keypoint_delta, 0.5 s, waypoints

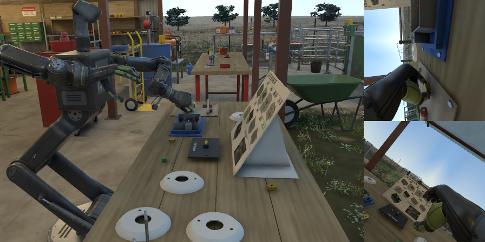R -182 215 1088, 69 71 11, 71 -70 10, 70, tips 15 5 125, 21 89 126, 4 89 125, -12 90 122, -27 91 108. L 24 447 1651, 36 70 62, -87 2 49, 8, tips 15 -30 124, 15 -62 125, 7 -44 67, -10 -41 58, -21 -40 54. Base. Camera 460, -1 29 96, 100 3 0

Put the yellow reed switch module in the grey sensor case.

R500500500503497500497503499t500500500i500500500m500500500r500500500l500500500 L510477517489530465475531473t501487496i502512496m500500497r500500498l500499498 B500500500
